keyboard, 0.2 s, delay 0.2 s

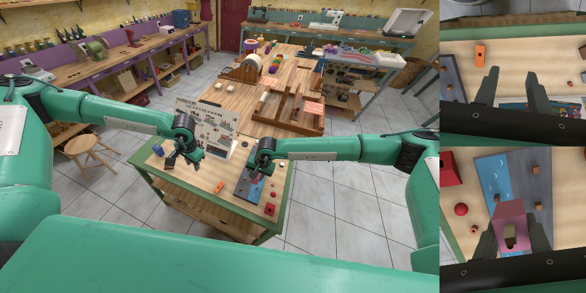R 172 627 342, -1 100 -1, -91 -1 41, 36. L -112 520 338, 0 100 1, -79 0 61, 36. Base. Camera 754, 0 76 65, 100 0 0

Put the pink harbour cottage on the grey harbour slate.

R> a18 f12 s8 x10
